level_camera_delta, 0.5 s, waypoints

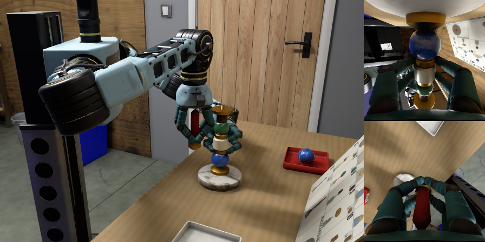R 27 311 735, 1 100 0, -99 1 -15, 0, tips 20 -7 129, 19 6 130, -19 7 129, -19 -9 130. L 106 380 837, -22 0 -98, 98 0 -22, 29, tips 19 24 130, 19 -21 130, -19 -26 130, -19 27 130. Base. Camera 495, 0 35 94, 100 1 0

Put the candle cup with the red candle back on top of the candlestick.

R548413559500447501500t499499500i500500500m500499500r500501499 L500500500500500500485t500491498i500516494m500524491r500479493
